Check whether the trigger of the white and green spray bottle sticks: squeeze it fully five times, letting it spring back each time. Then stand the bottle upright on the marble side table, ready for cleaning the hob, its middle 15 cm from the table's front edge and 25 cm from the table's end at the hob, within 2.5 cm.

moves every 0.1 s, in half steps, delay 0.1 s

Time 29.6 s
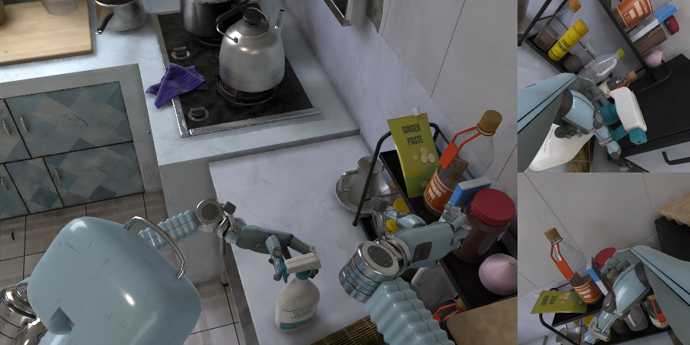C548 R578683393486543589598516508108t516523626i525655627m507655627r489656622l472656603e569661279 L527751401529506405409472470075t516460627i525368628m507369627r491437572l480439563e414741395

L504502500501502494500i500505500m500505500
L505504503502502492500i500505500m500505500
L505504503503502493500i500505500m500505500
L506504501503502495500t499500500i500505500m500499500
L504504500503500495500i500505500
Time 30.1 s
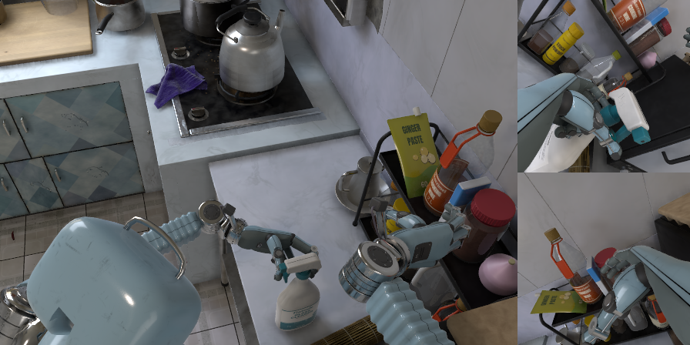C548 R578683393486543589598516508108t516523626i525655627m507655627r489656622l472656603e569661279 L528752401528507404407479471069t517461627i525376628m507375627r491437572l480439563e417742393

L502502501i500505500m500498500
Li500505500
Lt500496501i500502500m500503500r500500499l500500499
Lt500489501i499505499m500507499r500500497l500500497
Lt500483502i499509499m500511499r500500496l501500496
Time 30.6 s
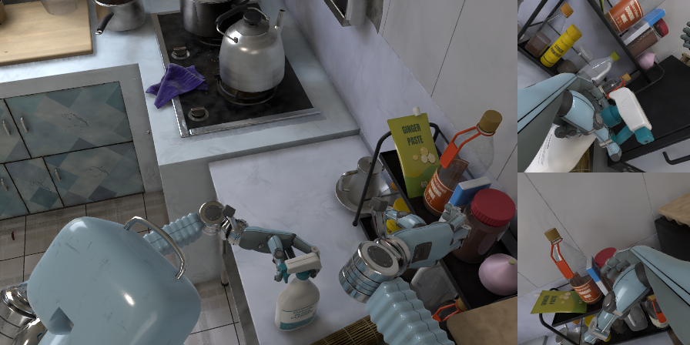C548 R578683393486543589598516508108t516523626i525655627m507655627r489656622l472656603e569661279 L528752401528507404406481471068t516462627i526380628m507375627r491437571l479439562e417742393

Lt500483501i499510499r500500496
Lt501483501i499513499m499510499r500500496l501500496
Lt501484500i499513498m499510498r500500496
Lt501485500i499514498m499511498r499500496l501500497
Lt502485500i499514498m500510499r499500496l500500497
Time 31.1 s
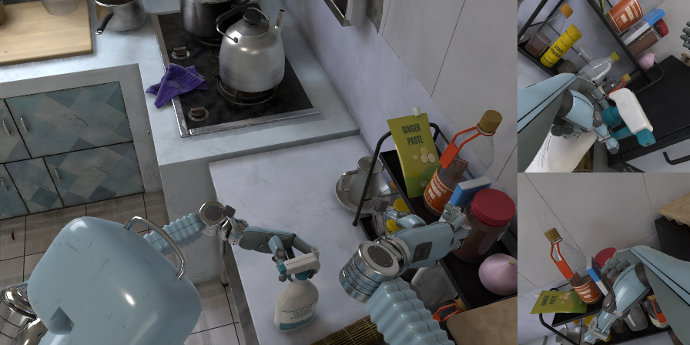C548 R578683393486543589598516508108t516523626i525655627m507655627r489656622l472656603e569661279 L528752401528507404406481471051t515451628i525385627m506383626r491437565l480439557e417743393

Lm500510499r499500496l500500497
Lt502484500r500500496l500500497
hold
Lt502484500r500499498l500499498
hold
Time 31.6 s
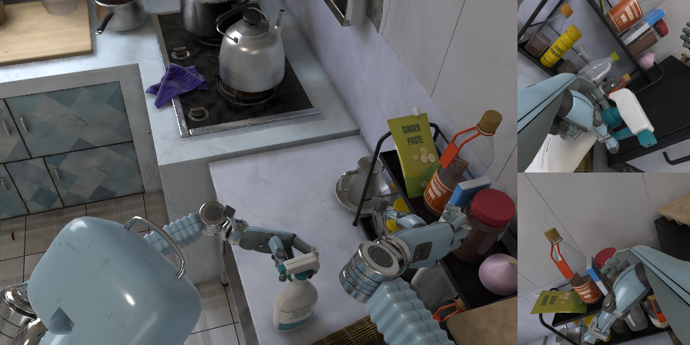C548 R578683393486543589598516508108t516523626i525655627m507655627r489656622l472656603e569661279 L528752401528507404406481471050t515452628i526386627m507384627r491438559l479439552e417743393

Lr499498499l500499498
L499498502
hold
hold
Lt502485500i499512499m500508499r500499499
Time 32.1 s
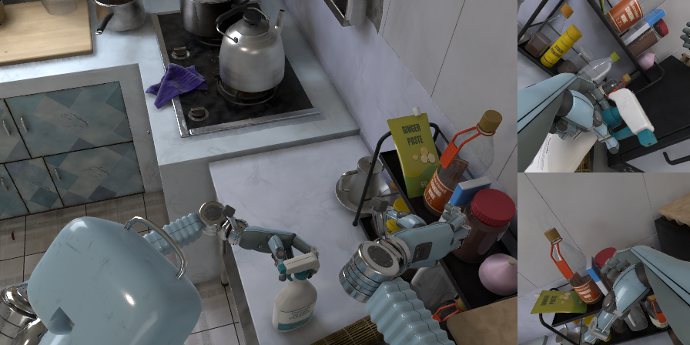C548 R578683393486543589598516508108t516523626i525655627m507655627r489656622l472656603e569661279 L528752402528507404406481471050t516452628i526386627m507384627r490436558l478437551e417742393

L500498500498500504500t501493500i499506499m500504499r500499500
L500496500497500505500t500501500i500499500m500499500r500501500
L498496499498500508500t500502500i500498500m500498500r500501500
L496496498497500510500t500504500i500497500m500497500
L495496497497500510500t501509500i500484500m500484500r500500502l501501503
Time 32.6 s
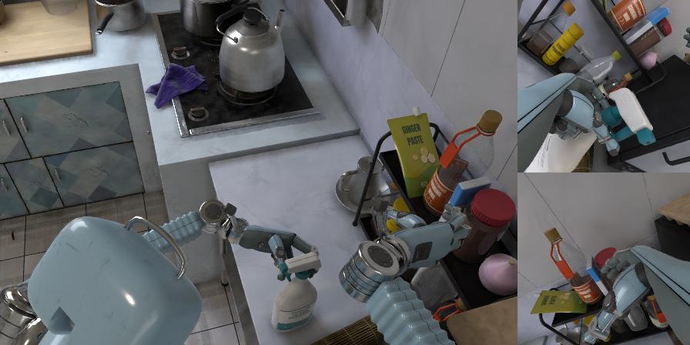C548 R578683393486543589598516508108t516523626i525655627m507655627r489656622l472656603e569661279 L528752402528507404407476471060t515457628i526381628m507379627r491437558l478437550e416741394

L493496497497500507500t501513500i499477499m499479499r500500508l501501504
L495498497497502505500t501514500i499480499m499481499r500500507l501501508
L496500498t501511499i500494499m500495500r500500504l501501504
L498500499500500500500t501504499i500502500m500502500r500500506l501500502
L498500499501500498500t500495499m500504501r500500506l501500502
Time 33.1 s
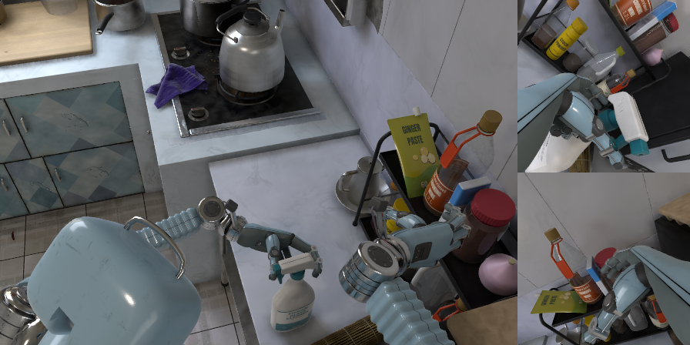C548 R578683393486543589598516508108t516523626i525655627m507655627r489656622l472656603e569661279 L527751401527507404408471472098t516474627i525359627m507359627r491437565l479439557e415740395

L500502500506502496500t500490500
L500504500512504494500t500488500i500501500l501500502
L500506500519508489500t500490501r500500501l500500502
L502512501524510487500t499491501l500500502
L504514502527510486500t499494500
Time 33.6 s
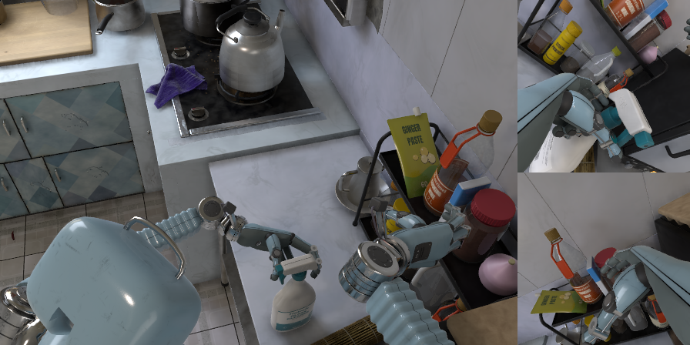C548 R578683393486543589598516508108t516523626i525655627m507655627r489656622l472656603e569661279 L526752401524514404406478473085t517463627i525362627m506362628r491437571l479439560e416740395

L503512499529510485500t499495500l501500502
L501510498529510485500
L500510500527510486500
L500508500520508490500t500501500
L500504500512504493500t500503500
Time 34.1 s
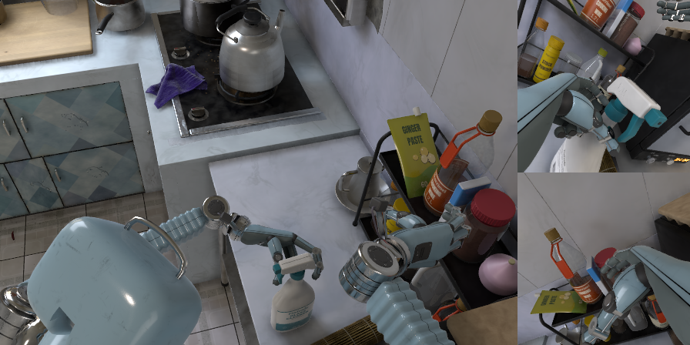C548 R578683393486543589598516508108t516523626i525655627m507655627r489656622l472656603e569661279 L527757401518537409402499480077t516456628i525362627m506362628r491437572l479439563e421740394

L500502500506502496500t500504500
hold
hold
hold
hold
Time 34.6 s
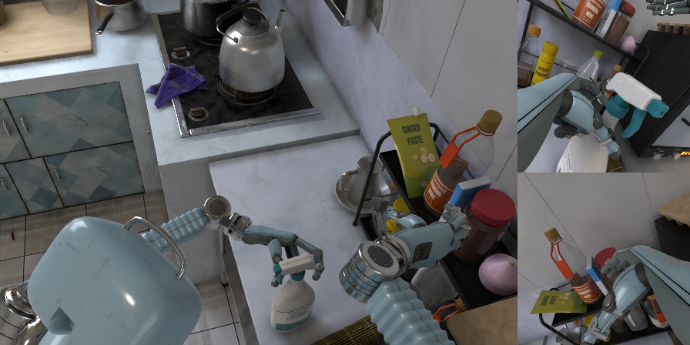C548 R578683393486543589598516508108t516523626i525655627m507655627r489656622l472656603e569661279 L527758401517541410402502482081t516460628i525362627m506362628r491437572l479439563e421740394

L498498499t501502500i500499501m500499500
L492498498500496500500
L487500496500494500500i500499500
L485500495500494500500
L487500494500494500500
L493500497
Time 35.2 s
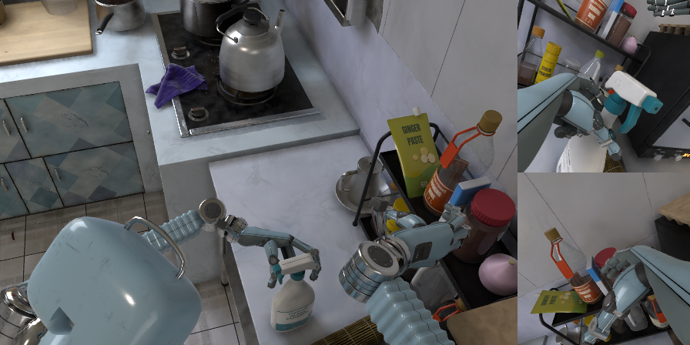C548 R578683393486543589598516508108t516523626i525655627m507655627r489656622l472656603e569661279 L525757401521541411403502478084t516462628i525361627m506361628r491437572l479439563e415743393

hold
hold
hold
hold
L502498501503502499500t500496500i500505500m500505500
L505500503503504499500
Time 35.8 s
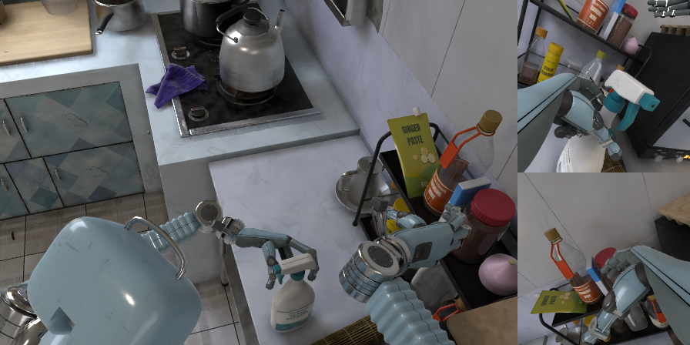C548 R578683393486543589598516508108t516523626i525655627m507655627r489656622l472656603e569661279 L524758400522541411403502477084t516461628i525361627m506361628r491437572l479439563e415743392

L510500503503504499500i500505500m500505500
L510500503504504500500t500495500i500505500m500505500
L507500503t499495500i500505500m500505500
L507500503503502499500t499495500i500505500m500505500
L507498503t500495500i500505500m500505500
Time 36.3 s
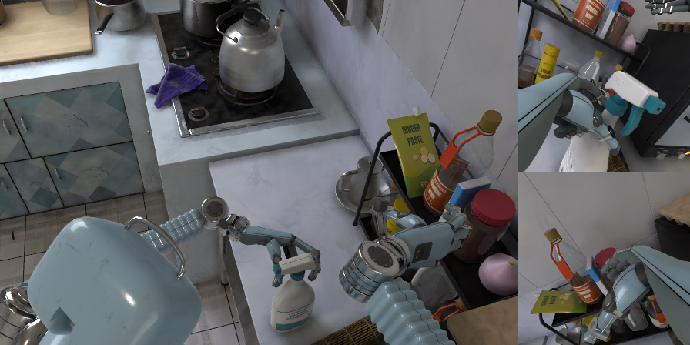C548 R578683393486543589598516508108t516523626i525655627m507655627r489656622l472656603e569661279 L527758401519544412402503481066t516453628i525370627m506370628r491437572l479439563e420741394

L507498503500500500500t500495500i500505500m500505500
L506500501t500495500i500505500m500505500
L506500501t500495500i500505500m500505500
L504500502t500495500i500505500m500505500
Lt500495500i500505500m500505500
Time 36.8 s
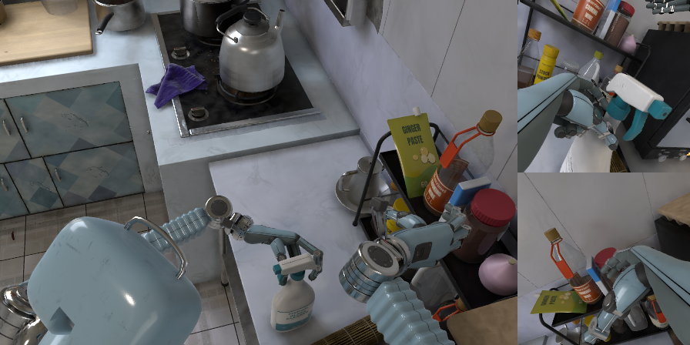C548 R578683393486543589598516508108t516523626i525655627m507655627r489656622l472656603e569661279 L528758402519544412402503481052t516446628i525377627m506377628r491437572l479439563e421740394

L500498500t500496500i500505501m500505500
Lt500496499i500505500m501505499
L500500500t500496499i500505500m501505500
L500500500t500496500i500505500m500505500
Lt500501500i500505500m500505500
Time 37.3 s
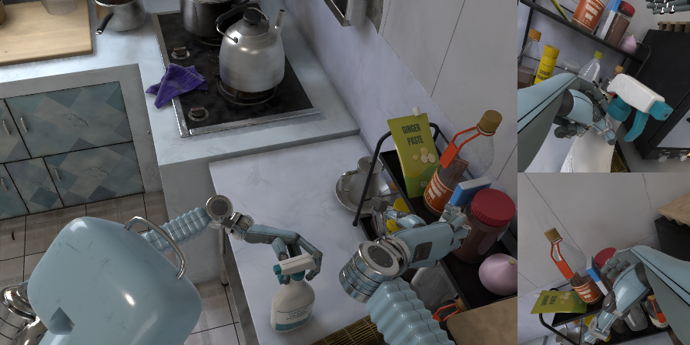C548 R578683393486543589598516508108t516523626i525655627m507655627r489656622l472656603e569661279 L528758402519544412402503481037t516439627i525386627m507386627r491437572l479439563e422740394

Lt500501500i500505500m500505500
Li500505500m500505500
Li500505500m500505500
Li500505500m500505500
Li500505500m500505500
